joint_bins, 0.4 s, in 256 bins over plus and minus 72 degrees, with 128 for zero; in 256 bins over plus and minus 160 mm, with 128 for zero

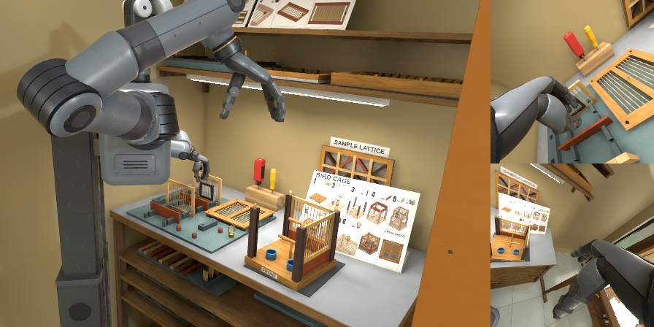R joints 99 139 -52 139 -58 82 -149, 300 -241 1441, 0 0 -100, 100 0 0, 96, tips 17 -13 122, 29 106 123, 6 107 125, -18 107 121. L joints -47 39 21 116 23 -44 40, 290 601 999, 4 4 -100, -77 -63 -6, 18, tips 17 -30 124, 25 -64 125, 6 -64 125, -13 -40 67. Torso joints 857. Camera 94 -1092 1588, 22 93 -29, 98 -21 6

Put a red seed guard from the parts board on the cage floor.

128 129 128 128 128 128 128 255 128 128 128 128 128 128 128 128 128 128 128 128 136 124 119 110 122 139 127 48 128 128 128 128 128 128 128 128 128 128 128 128 128
